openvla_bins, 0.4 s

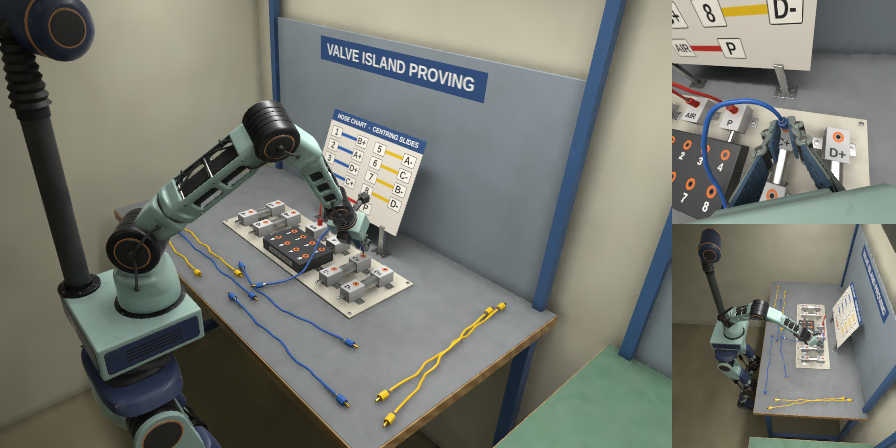R 76 60 1561, 27 40 87, 90 22 -38, 15. Base. Camera 899, 2 -88 -48

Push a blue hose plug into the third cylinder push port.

127 131 130 133 128 129 0 128 128 128
